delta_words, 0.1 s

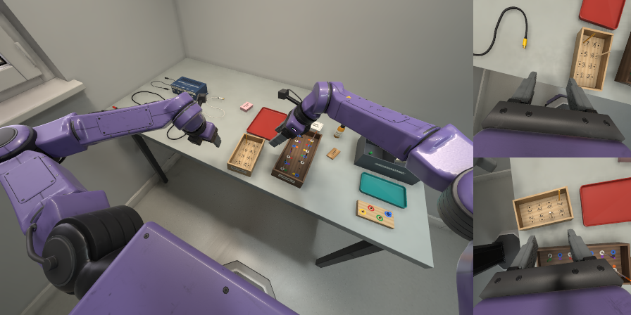R 143 455 443, -42 88 20, 43 0 90, 60. L -98 468 436, 16 91 39, 92 0 -39, 60. Camera 1402, 0 79 61, 100 0 0

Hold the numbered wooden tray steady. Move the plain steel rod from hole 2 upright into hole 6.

done
